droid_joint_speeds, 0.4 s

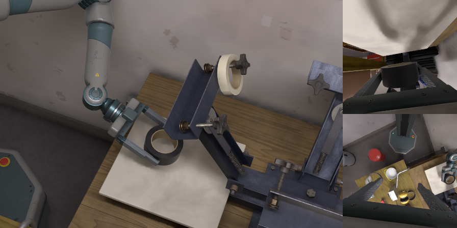R joints 123 12 -88 87 -58 100 -101, 522 25 658, 0 0 -100, 0 100 0, 128. L joints -9 71 -28 119 -25 -59 103, 557 566 232, 86 38 -33, -41 91 0, 111. Torso joints 754. Camera 1173 54 1556, -43 37 -82, 61 79 4

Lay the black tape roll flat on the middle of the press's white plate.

[0.00, 0.00, 0.00, 0.00, 0.00, 0.00, 0.00, 0.00, 0.02, -0.40, -0.05, -0.52, -0.66, 0.24, 0.30, 0.21, 0.000]
